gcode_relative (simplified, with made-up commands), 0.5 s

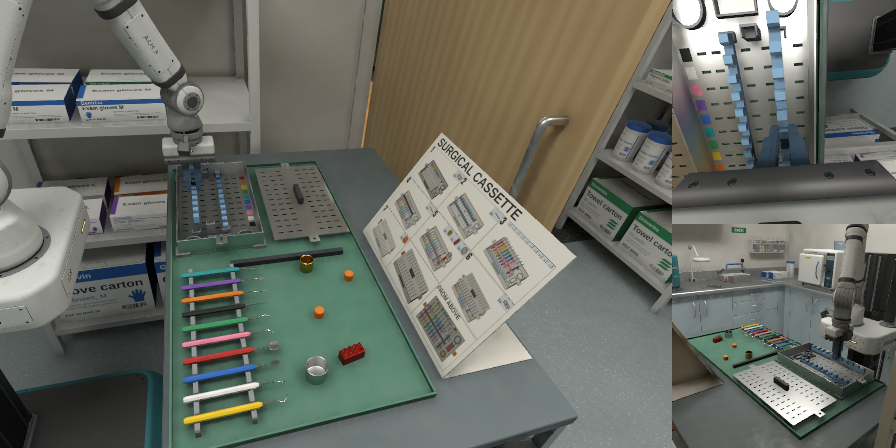R 405 203 66, 0 0 -100, -100 -1 0, 11. Base. Camera 436 -720 640, 29 75 -60, 95 -29 10

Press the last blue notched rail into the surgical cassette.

G91 G1 X-3.3 Y3.9 Z-19.2 A0.1 B0.0 C-0.5 S0.1
